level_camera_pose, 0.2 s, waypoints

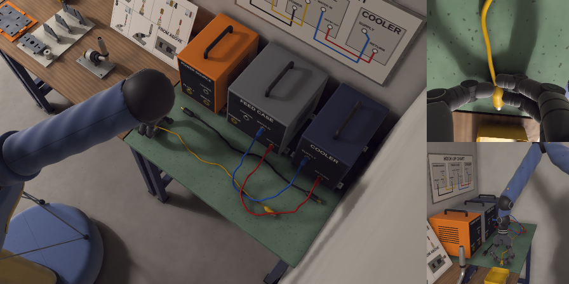R -245 1455 790, -9 99 6, -56 0 -83, 6, tips 0 -17 158, 15 5 160, -15 17 161. Base. Camera 2281, -1 90 45, 100 1 0
R439864448491599506444500417006t500500500i500500500m500500500 B500500500

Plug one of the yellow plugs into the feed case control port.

R444859444491599506441500419000t500508495i500494496m500491496
